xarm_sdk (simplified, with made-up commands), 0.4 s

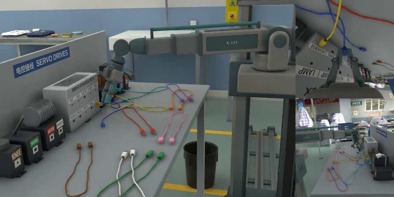R 321 -662 80, 28 -26 -93, 58 81 -5, 14. Base. Camera 1686 -49 537, -91 -29 -30, -29 96 -4
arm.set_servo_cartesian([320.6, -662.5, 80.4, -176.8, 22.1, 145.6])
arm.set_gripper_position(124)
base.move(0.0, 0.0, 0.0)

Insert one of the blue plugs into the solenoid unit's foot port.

arm.set_servo_cartesian([280.1, -659.0, 81.1, -178.1, 22.0, 124.8])
arm.set_gripper_position(1)
